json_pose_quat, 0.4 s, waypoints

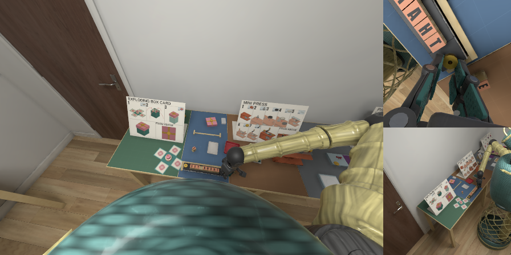R 394 -200 49, 0 0 -100, 54 -84 0, 22. Base. Camera 126 0 822, 62 1 -78, 2 -100 0
{"arm": {"position": [0.394, -0.200, 0.049], "rotation": [0.001, 0.960, 0.280, 0.001], "gripper": 0.022}, "base": [0.000, 0.000, 0.000]}

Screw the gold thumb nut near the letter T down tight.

{"arm": {"position": [0.393, -0.199, 0.049], "rotation": [-0.002, 0.962, 0.274, 0.001], "gripper": 0.032}}
